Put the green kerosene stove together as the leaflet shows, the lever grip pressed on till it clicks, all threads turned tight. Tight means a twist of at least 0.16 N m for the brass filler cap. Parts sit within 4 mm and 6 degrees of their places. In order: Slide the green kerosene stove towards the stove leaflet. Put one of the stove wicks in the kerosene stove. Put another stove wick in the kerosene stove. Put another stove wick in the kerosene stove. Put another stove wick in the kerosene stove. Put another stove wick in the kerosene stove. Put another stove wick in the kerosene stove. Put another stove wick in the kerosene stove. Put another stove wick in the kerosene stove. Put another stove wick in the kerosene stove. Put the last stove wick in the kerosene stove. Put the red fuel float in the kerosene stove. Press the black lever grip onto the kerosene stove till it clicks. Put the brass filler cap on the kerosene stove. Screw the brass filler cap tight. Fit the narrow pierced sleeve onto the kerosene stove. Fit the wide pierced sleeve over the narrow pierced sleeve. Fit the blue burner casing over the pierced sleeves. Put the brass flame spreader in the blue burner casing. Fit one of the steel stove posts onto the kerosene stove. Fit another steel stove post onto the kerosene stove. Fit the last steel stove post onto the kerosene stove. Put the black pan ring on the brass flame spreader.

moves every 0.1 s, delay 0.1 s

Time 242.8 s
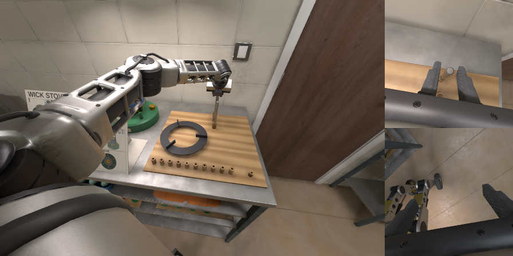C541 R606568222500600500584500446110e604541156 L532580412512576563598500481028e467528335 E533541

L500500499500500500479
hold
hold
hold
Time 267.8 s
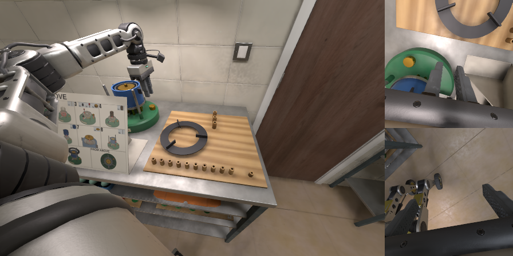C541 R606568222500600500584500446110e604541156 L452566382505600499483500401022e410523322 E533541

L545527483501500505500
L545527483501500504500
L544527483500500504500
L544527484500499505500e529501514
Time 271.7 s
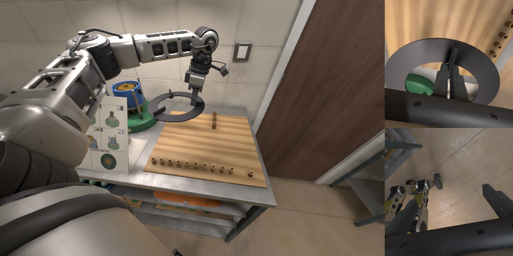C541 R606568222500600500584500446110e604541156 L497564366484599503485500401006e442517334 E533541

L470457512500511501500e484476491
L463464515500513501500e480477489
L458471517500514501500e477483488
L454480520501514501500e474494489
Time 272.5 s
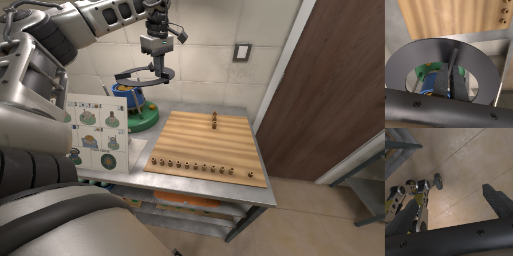C541 R606568222500600500584500446110e604541156 L463543380486599508450500413006e423508326 E533541

L450502520501514501500
L451504520501515501500
L451506520501516501500
L454510520500514501500
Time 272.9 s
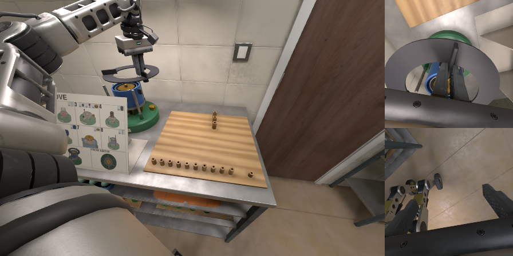C541 R606568222500600500584500446110e604541156 L441544389488599511432500426006e415512323 E533541

L458514518500509501500
L469519513501504501500
L481520508
L492512504
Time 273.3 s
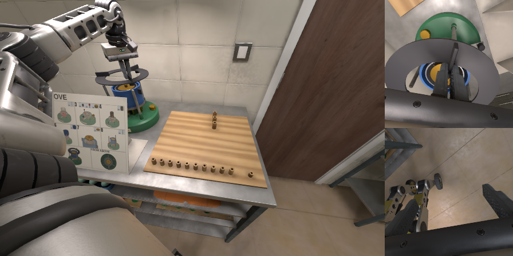C541 R606568222500600500584500446110e604541156 L425551395489599513424500435006e411516322 E533541

L498503501
L501499500
hold
hold
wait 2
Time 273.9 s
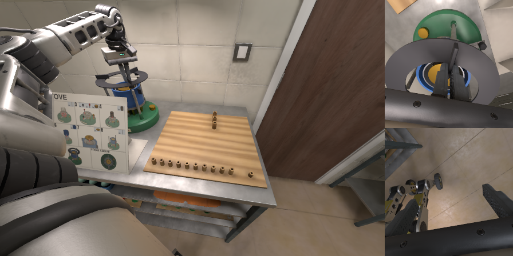C541 R606568222500600500584500446110e604541156 L424554396489599513424500435006e410517322 E533541

L501498500
hold
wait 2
L500505499501500501500
L500510499
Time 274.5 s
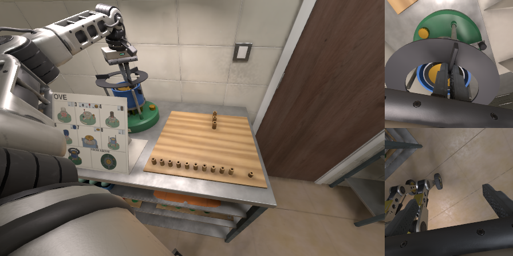C541 R606568222500600500584500446110e604541156 L424554396489599513424500435006e411517322 E533541

L499512499
L500509500
L500508500
L500506500
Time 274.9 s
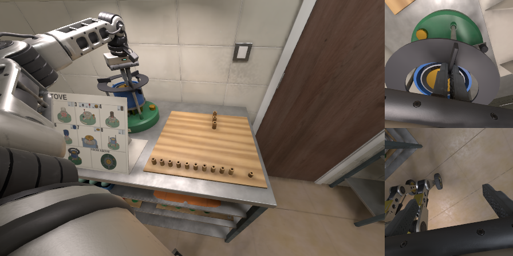C541 R606568222500600500584500446110e604541156 L424559396488598513424500435006e409519321 E533541

L500503500
hold
hold
L500500500500500500514
hold
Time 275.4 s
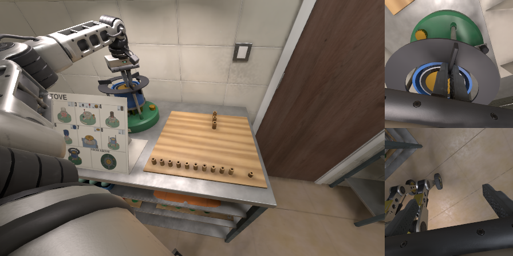C541 R606568222500600500584500446110e604541156 L424560396488598513424500434006e409519321 E533541

hold
hold
L499494500
L500482500
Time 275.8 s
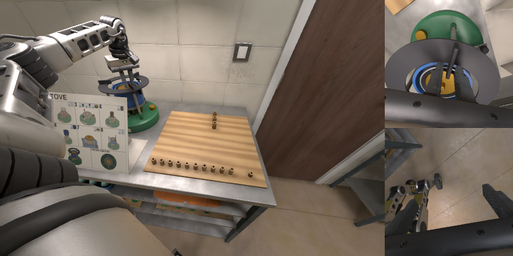C541 R606568222500600500584500446110e604541156 L424560396489598513424500435020e409519321 E533541

L507472497
L520468491e505487499
L533473484500500500540e504486499
L542484480500500501540
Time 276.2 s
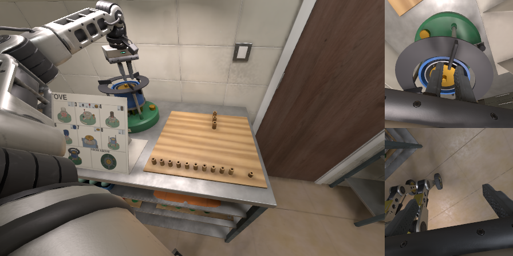C541 R606568222500600500584500446110e604541156 L428550394489598513424500435020e411516321 E533541

L546493478500500501540
L548497477500500500540
L548499476499500499539
L548500477
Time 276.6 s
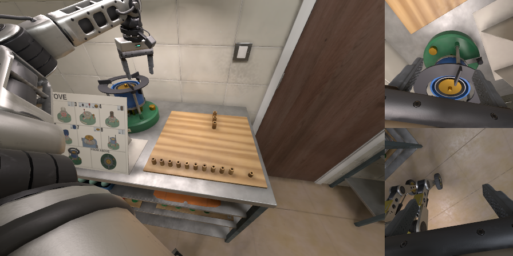C541 R606568222500600500584500446110e604541156 L447545385488598514424500434098e413513322 E533541

L542500480
L534500484
L522500489
hold
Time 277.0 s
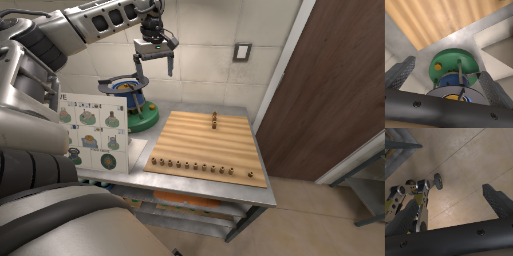C541 R606568222500600500584500446110e604541156 L465545376488598513424500435110e418511325 E533541

hold
hold
L500500500
hold
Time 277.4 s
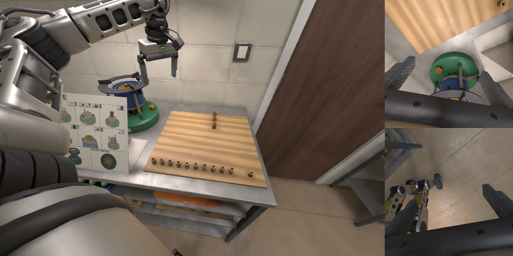C541 R606568222500600500584500446110e604541156 L467545375489598513424500435110e419510325 E533541

hold
hold
hold
hold
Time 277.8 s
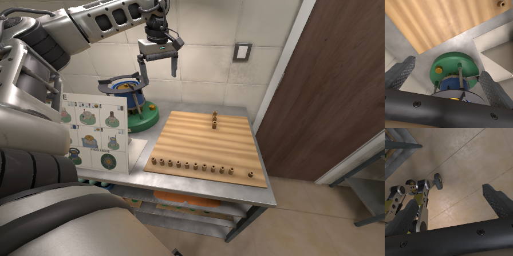C541 R606568222500600500584500446110e604541156 L467545375489598513424500435110e419510325 E533541

hold
hold
hold
hold
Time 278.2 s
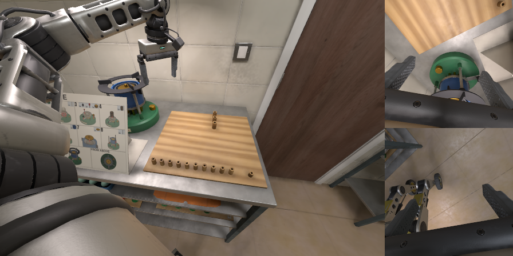C541 R606568222500600500584500446110e604541156 L467545375489598513424500435110e419510325 E533541

done
